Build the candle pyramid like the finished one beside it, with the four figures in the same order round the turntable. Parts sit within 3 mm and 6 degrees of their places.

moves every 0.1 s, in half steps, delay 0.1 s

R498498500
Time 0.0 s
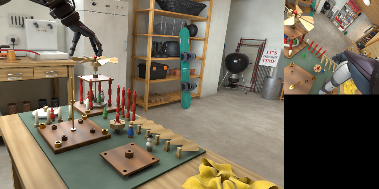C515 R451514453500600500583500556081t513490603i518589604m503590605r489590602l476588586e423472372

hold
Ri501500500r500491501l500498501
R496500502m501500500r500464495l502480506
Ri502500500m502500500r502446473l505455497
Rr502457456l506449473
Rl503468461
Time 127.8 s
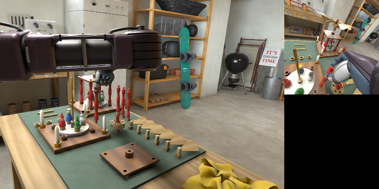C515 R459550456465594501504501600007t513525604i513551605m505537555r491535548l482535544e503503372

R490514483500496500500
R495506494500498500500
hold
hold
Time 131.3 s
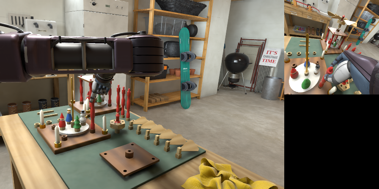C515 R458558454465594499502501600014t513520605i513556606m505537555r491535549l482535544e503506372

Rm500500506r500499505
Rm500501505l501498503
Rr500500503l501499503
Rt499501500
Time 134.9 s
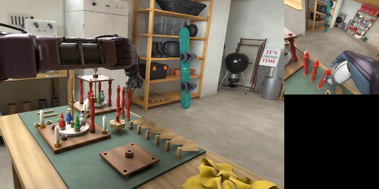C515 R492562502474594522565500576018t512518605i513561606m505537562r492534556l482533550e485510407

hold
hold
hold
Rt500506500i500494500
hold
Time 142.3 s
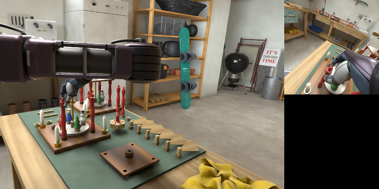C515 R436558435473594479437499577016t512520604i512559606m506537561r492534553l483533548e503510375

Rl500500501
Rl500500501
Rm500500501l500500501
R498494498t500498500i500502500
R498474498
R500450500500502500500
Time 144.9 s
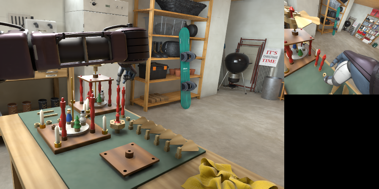C515 R483548493472594520560500580018t512518604i513561606m506537563r492534555l482533550e493502396

R498516591500538498500
R499520583500534498500
R497522565502526498500
R495524543502516500500
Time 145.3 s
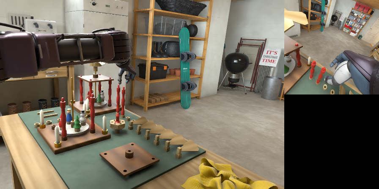C515 R484552509477594526576500565018t512518604i513561606m506537563r492534555l482533550e480505412

R496516521
hold
R496498498500502498500
R496498498
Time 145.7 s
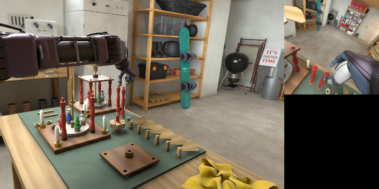C515 R484553510478594526577501564018t512518604i513561606m506537563r492534555l482533550e476507415

hold
hold
R496520500
R496540500502498500500
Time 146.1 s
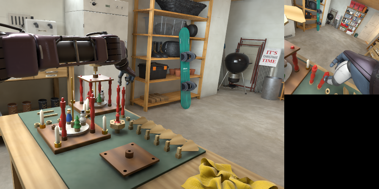C515 R484556510478594526577500563018t512518604i513561606m506537563r492534555l482533550e476508416

R498546500e496518504
R500536498e498516502
R498520498e496510504
hold
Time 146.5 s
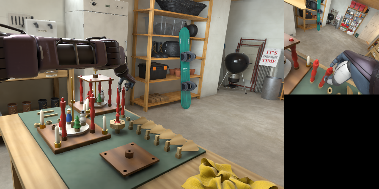C515 R484563511478594527577500564018t512518604i513561606m506537563r492534555l482533550e475511416

hold
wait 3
R498498498t500505500i500494500
R498500496
Rt500505500i500494500
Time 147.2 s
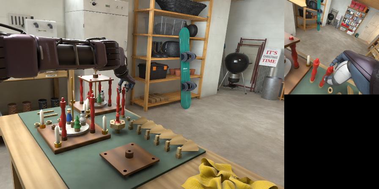C515 R484563511478594527577500564015t512520604i513558606m506537563r492534555l482533550e475511416

Rt500504500i500494500
Rt500504500i500494500
Rt500504500i501493500
Rt501502500i501496499
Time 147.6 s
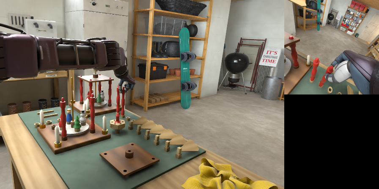C515 R484563510478594527577500564008t512524605i513552606m506537563r492534555l482533550e475511416

Rt501506498i502492497m500500498r500500499l500501499
Rt501508498i501492497m500500497r500500497l500500498
R498484500t500510497i501491497
R498460498m500500497l501500498
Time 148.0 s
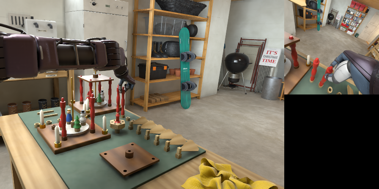C515 R484562510478594527577500564007t513524605i513550605m506537560r492534553l482533548e475511416

R485436488r500500498l501501498
R458428466500496500500m500500497r500500498
R436428449500492500500
R422436436500490500500t501509498m500500497r500500498l500500498e538448460
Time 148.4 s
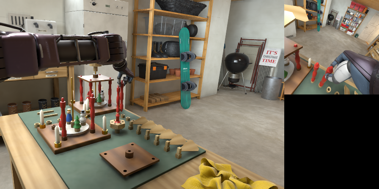C515 R477549505478594526575499566007t512525604i513550606m506537557r492534551l483534546e481503411

R416442431498488502500e530450462
R412448429498488502500e522458467
R412448429498488502500m500500499r499501499l500501499e517460470
R412448429498488500500
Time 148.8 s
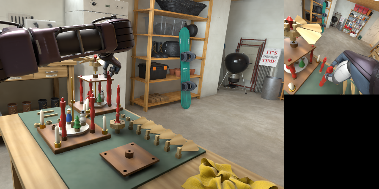C515 R460538491475594525570500571007t513524605i513550606m506537555r492534549l482534545e486493403

R412448429498486500500
R410450430498486502500e500462484
R407458428498486502500e490446485
R403466426498486502500e481434488
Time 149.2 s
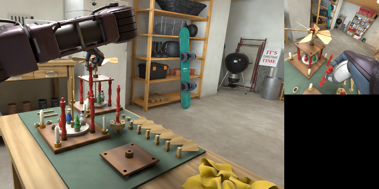C515 R443529478473594522564500577007t513524605i513550606m506537555r491535549l482535544e486485400

R405484426498488500500e475440495
R405504426498488500500e470448501
R416536433498488500500e469468514
R431568445498488502500e475500527
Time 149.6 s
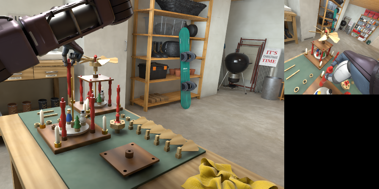C515 R425529463471594519557501582007t513524605i513550606m506537555r491535549l482535544e481475400

R449590461498490502500e484530538
R469596475498490502500e492548537
R483582488498492500500
R491564495
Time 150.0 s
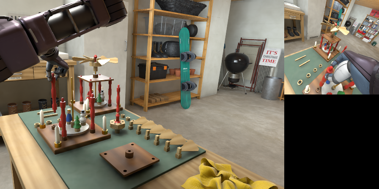C515 R418547458469594517551502586007t513524605i513550606m506537555r491535549l482535544e478482407

R496542496500498500500
R496518498
hold
hold
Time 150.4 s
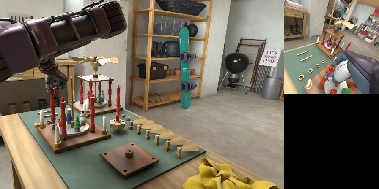C515 R417552457469594516551502586007t513524605i513550606m506537555r491535549l482535544e479486409

hold
R498500500
R500504500
R500508500
R500510500
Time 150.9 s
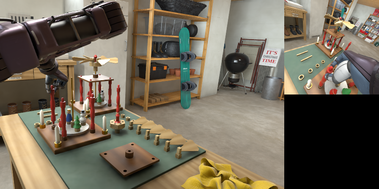C515 R418553457469594516551502586007t513524605i513550606m506537555r491535549l482535544e479487409

R498512498
R498512498
R496510498
R498510500
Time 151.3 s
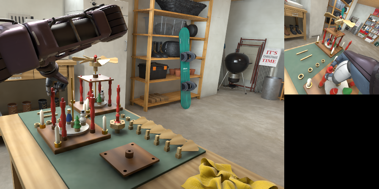C515 R418556457469594516551502586007t513524605i513550606m506537555r491535549l482535544e479489410

R498510500
R498512498
R496508498
hold
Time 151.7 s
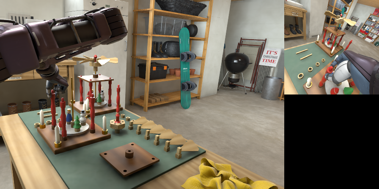C515 R418558457469594516551502586007t513524605i513550606m506537555r491535549l482535544e479491410

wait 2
Rt501505499i501496499
Rt501500500i500499500
Rt500498500i500502500
Rt499496500i499504500
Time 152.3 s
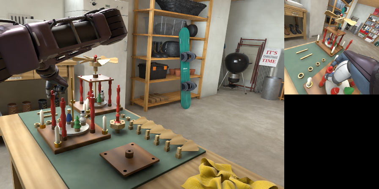C515 R417558457469594516551502586009t513523605i513551606m506537555r491535549l482535544e479491410

Rt499494500i499508500m500500502r500500502l500500501
Rt500496500m500500504r500499504l500500502
Rt500499500r500500503l500499503
Rt500501500i500501500m499501503r500500503l500500503
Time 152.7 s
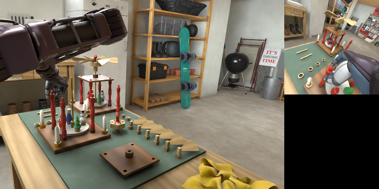C515 R417558457469594516551502586017t513518605i512559606m506537558r491534552l482534546e479491410

Rm499501503l500500501
Rt500501500m500500502r500500502l500500501
Rm500500502r500500502l500500501
hold
Rm500500501
Rm500500501r500499501
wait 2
R498474500t500498500i500501500m500499501l501499502
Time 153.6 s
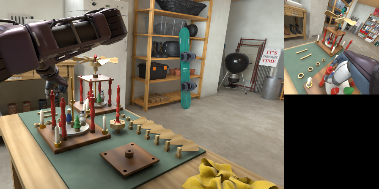C515 R417558457469594516551502586016t513520605i512559606m505537562r492534556l481534548e479491410

R498446500e500456484
R504416504502504502500l500499501e503440472
R512402513504510504500e508440463
R530402533505514506500e515452458
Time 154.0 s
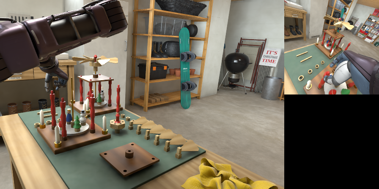C515 R418546458468593518552502585018t512518605i512560606m505536562r492533556l482533550e480481405

R548416551505514508500l501500500e520470460
R564436569507516509500e521490469
R573456578507518509500e518506482
R578476584507518507500e515516492
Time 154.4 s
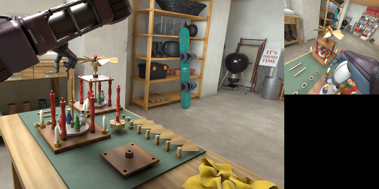C515 R429530469465590525561502579018t513518605i512560606m505536562r492533556l482533550e483477399

R580488584509518507500e510522503
R582498585511520507500e507528509
R582506585511520507500e502530516
R580514584511520507500e495534525
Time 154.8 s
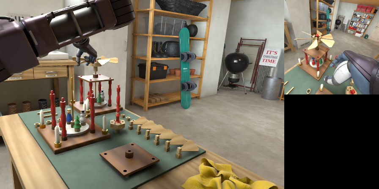C515 R448528489464586536572501570018t513518605i512560606m505536562r492533556l482533550e485482400

R578518584511520507500e491536529
R576526582511518507500e486540534
R576536582511518507500e480548540
R571552577511518505500e475554543
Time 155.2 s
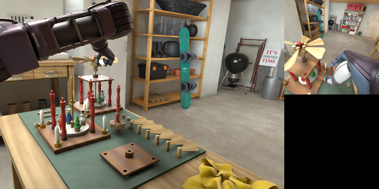C515 R465533506464581546580501560018t513518605i512560606m505536562r492533556l482533550e482490407

R562564569510518503500
R546574553508514503500
R532578537506512503500
R516568518506510501500
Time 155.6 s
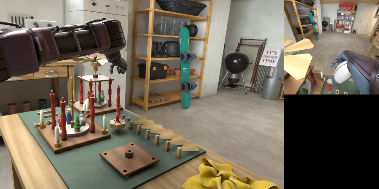C515 R475544517467578553585501553018t513518605i512560606m505536562r492533556l482533550e477502415

R505554508
R498530502
hold
hold
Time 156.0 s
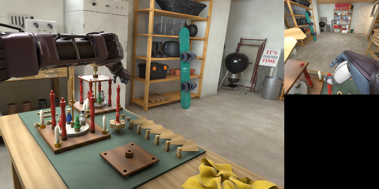C515 R477553519468577556587500550018t513518605i512560606m505536562r492533556l482533550e475507416

hold
R498520498500502500500
R498540500e491520507
R498546500e491526507
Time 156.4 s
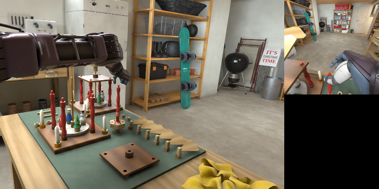C515 R477557519469577556587500549018t513518605i512560606m505536562r492533556l482533550e475509417

R496536500e492520503
R498522498e494512505
hold
hold
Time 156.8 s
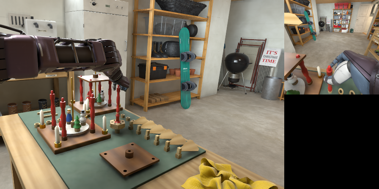C515 R477563519469577556587500549018t513518605i512560606m505536562r492533556l482533550e473512417

hold
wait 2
Rt500506500i500492500
hold
Rt500506500i501492500
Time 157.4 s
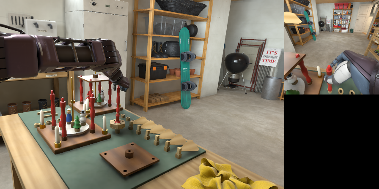C515 R477563519469577556587500549011t513522605i512555606m505536562r492533556l482533550e473512417

Rt500505500i501492500
Rt500505500i501492500
Rt500503499i500495498
Rt500508497i501491496m500500498r500500498l500500498
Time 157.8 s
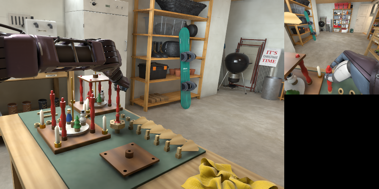C515 R477563519469577556587500549007t512523605i513550606m505536562r492533556l482533550e473512417

Rt501509497m500500497
R496498498t501511497i502490497r500500497l500500498
Rt501510498m500500497l500500498
Rm500500497r500500498
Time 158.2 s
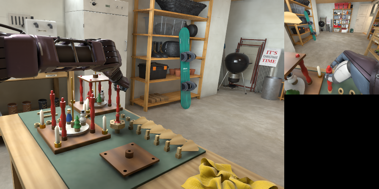C515 R477563519469577556587500549006t512524605i514550606m505536559r492533553l482533547e473512417

hold
Rm500500497r500500498l501501498
R498494498
R498478498
R497458494m500501498r500501498l500500498
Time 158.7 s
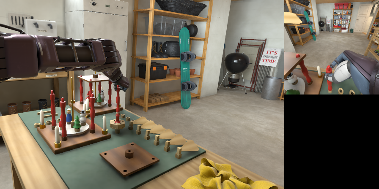C515 R477562519469577556587500549006t512524605i514550606m505536556r492533551l482534545e474511417

R491448473500496502500
R482450444500490502500
R477464418500486500500
R471478403500482500500e568470426
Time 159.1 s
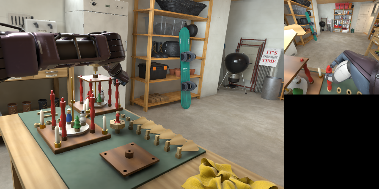C515 R475553512466576555585500552007t512524605i514550606m505537554r492534549l482534544e484504408

R461488402498482500500t502510498i501490497r500501499l500501500e558476427
R451492403498480502500e549484432
R436494413498480502500e536492446
R425494422498480500500e524494461
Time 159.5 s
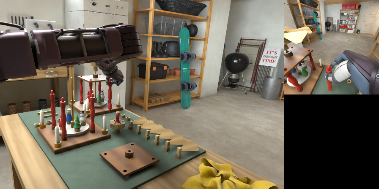C515 R465550491458576549577501564007t513525605i513550606m505537554r492535548l482535544e493500395

R416494435498480500500e512494479
R411496446498482500500
R417500457498484500500
R428504464500486500500
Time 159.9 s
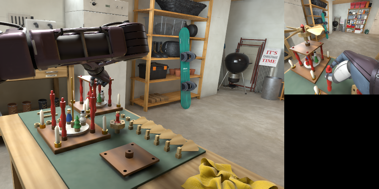C515 R450549480454577544570501571007t513525605i513550606m505537554r492535548l482535544e495500393

R447512474
R464518482500494502500
R481514492
hold
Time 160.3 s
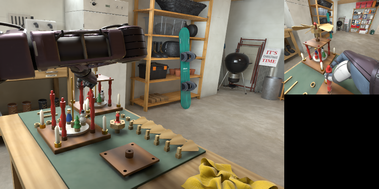C515 R440552475451577541566501575007t513525605i513550606m505537554r492535548l482535544e494502395

hold
hold
hold
R500502500
R502506500
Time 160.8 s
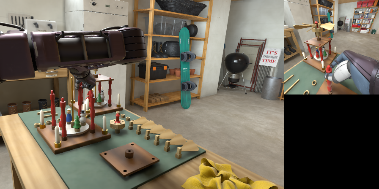C515 R440553475450576541565502576007t513525605i513550606m505537554r492535548l482535544e494503395

R502510500
R500510500
R498510498
R496510498e496500504
